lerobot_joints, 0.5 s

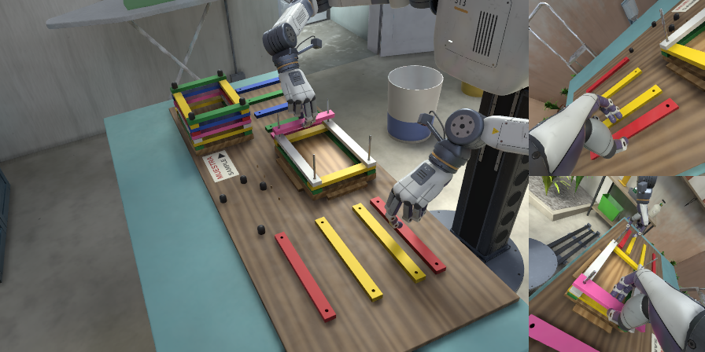R joints 67 65 -75 108 106 -61 -51, 470 -217 98, 4 0 -100, 7 100 0, 19, tips 16 30 124, 24 64 125, 6 64 125, -10 42 56, -22 42 51. L joints 78 61 -99 130 37 -66 76, 473 199 65, 0 0 -100, -99 10 0, 35, tips 15 -22 124, 23 -72 125, 6 -72 125, -10 -40 66, -21 -40 59. Torso joints 666. Base. Camera 999 694 756, -31 -72 -63, -88 46 -10
{"right_j1.pos": 67.5, "right_j2.pos": 64.7, "right_j3.pos": -74.8, "right_j4.pos": 108.5, "right_j5.pos": 105.8, "right_j6.pos": -60.9, "right_j7.pos": -51.2, "right_grip.pos": 19, "right_thumb_x.pos": 15.6, "right_thumb_y.pos": 30.4, "right_thumb_z.pos": 124.3, "right_index_x.pos": 24.0, "right_index_y.pos": 64.4, "right_index_z.pos": 124.8, "right_middle_x.pos": 5.9, "right_middle_y.pos": 63.9, "right_middle_z.pos": 125.1, "right_ring_x.pos": -9.6, "right_ring_y.pos": 41.9, "right_ring_z.pos": 55.9, "right_little_x.pos": -21.7, "right_little_y.pos": 41.6, "right_little_z.pos": 50.8, "left_j1.pos": 78.0, "left_j2.pos": 61.2, "left_j3.pos": -98.5, "left_j4.pos": 129.5, "left_j5.pos": 36.7, "left_j6.pos": -66.1, "left_j7.pos": 75.8, "left_grip.pos": 36, "left_thumb_x.pos": 15.1, "left_thumb_y.pos": -22.3, "left_thumb_z.pos": 124.3, "left_index_x.pos": 23.5, "left_index_y.pos": -71.8, "left_index_z.pos": 125.2, "left_middle_x.pos": 6.1, "left_middle_y.pos": -71.9, "left_middle_z.pos": 125.1, "left_ring_x.pos": -9.9, "left_ring_y.pos": -39.9, "left_ring_z.pos": 65.7, "left_little_x.pos": -21.1, "left_little_y.pos": -39.5, "left_little_z.pos": 59.3, "t1.pos": 665.8, "forward.pos": 0.0, "left.pos": 0.0, "turn_left.pos": 0.0}

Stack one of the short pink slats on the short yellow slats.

{"right_j1.pos": 66.9, "right_j2.pos": 64.5, "right_j3.pos": -76.9, "right_j4.pos": 107.9, "right_j5.pos": 105.3, "right_j6.pos": -58.6, "right_j7.pos": -52.5, "right_grip.pos": 29, "right_thumb_x.pos": 15.4, "right_thumb_y.pos": 24.9, "right_thumb_z.pos": 124.6, "right_index_x.pos": 24.6, "right_index_y.pos": 70.0, "right_index_z.pos": 124.7, "right_middle_x.pos": 6.1, "right_middle_y.pos": 69.3, "right_middle_z.pos": 125.2, "right_ring_x.pos": -9.7, "right_ring_y.pos": 41.1, "right_ring_z.pos": 55.9, "right_little_x.pos": -21.4, "right_little_y.pos": 41.6, "right_little_z.pos": 50.7, "left_j1.pos": 77.9, "left_j2.pos": 61.1, "left_j3.pos": -98.6, "left_j4.pos": 129.4, "left_j5.pos": 36.5, "left_j6.pos": -66.0, "left_j7.pos": 75.9, "left_grip.pos": 36, "left_thumb_x.pos": 15.3, "left_thumb_y.pos": -21.8, "left_thumb_z.pos": 124.3, "left_index_x.pos": 23.5, "left_index_y.pos": -71.6, "left_index_z.pos": 125.1, "left_middle_x.pos": 6.1, "left_middle_y.pos": -71.7, "left_middle_z.pos": 125.0, "left_ring_x.pos": -9.9, "left_ring_y.pos": -39.8, "left_ring_z.pos": 64.8, "left_little_x.pos": -20.8, "left_little_y.pos": -39.5, "left_little_z.pos": 59.3, "t1.pos": 667.0, "forward.pos": 0.0, "left.pos": 0.2, "turn_left.pos": 0.0}
